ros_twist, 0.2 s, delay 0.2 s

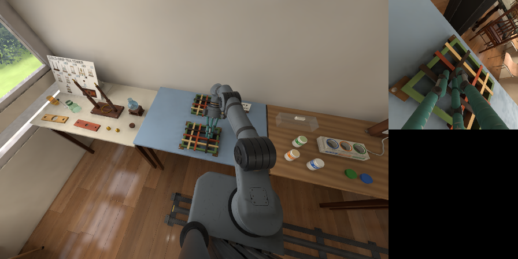R 468 186 29, -68 0 -73, -73 1 68, 22. Base. Camera 6 184 876, 50 11 -86, 22 -98 0

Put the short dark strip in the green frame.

twist: {linear: {x: 0.062, y: 0.000, z: 0.183}, angular: {x: 0.00, y: 0.00, z: 0.00}}
gripper: {position: 0.022}
cmd_vel: {linear: {x: 0.000, y: 0.000}, angular: {z: 0.00}}
